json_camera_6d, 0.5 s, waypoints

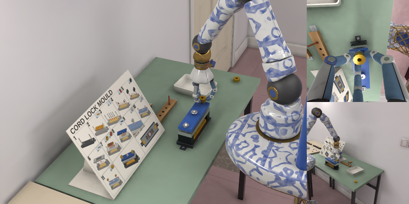R 196 -18 1908, 5 81 58, 44 50 -75, 28, tips 0 -19 147, 23 13 147, -17 10 148. Base. Camera 1209, -5 -82 -57
{"arm": {"position": [0.196, -0.018, 1.908], "rotation": [0.898, -0.290, 0.330, 0.437, 0.503, -0.746], "gripper": 0.028, "thumb": [0.000, -0.019, 0.147], "index": [0.023, 0.013, 0.147], "middle": [-0.017, 0.010, 0.148]}, "base": [0.000, 0.000, 0.000]}

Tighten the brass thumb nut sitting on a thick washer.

{"arm": {"position": [0.196, -0.018, 1.909], "rotation": [0.913, -0.273, 0.304, 0.405, 0.512, -0.757], "gripper": 0.009, "thumb": [0.000, -0.006, 0.140], "index": [0.004, 0.003, 0.138], "middle": [0.002, 0.000, 0.137]}, "base": [0.000, 0.000, 0.000]}
